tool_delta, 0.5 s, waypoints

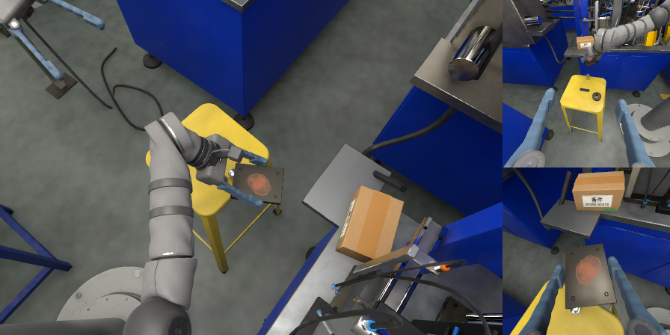R 16 764 280, 68 73 -9, -12 0 -99, 89. L -363 575 508, 74 55 -38, -56 20 -81, 124. Camera 1541, 0 92 38, 100 0 0

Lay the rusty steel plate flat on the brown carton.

R695542572484501518490 L500500500
